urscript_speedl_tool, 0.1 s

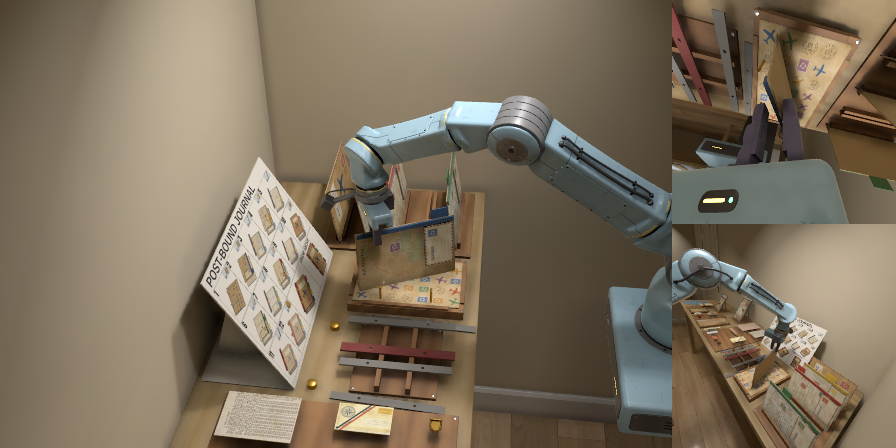R 22 1088 1381, 3 99 -13, -25 13 96, 18. Base. Camera 1240, -3 61 79, 100 5 0

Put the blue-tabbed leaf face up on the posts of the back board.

speedl(in_tool([-0.024, 0.006, 0.000, 0.34, 0.16, 0.03]), a=5)
rq_move(191)
set_base([0.000, 0.000, 0.00])
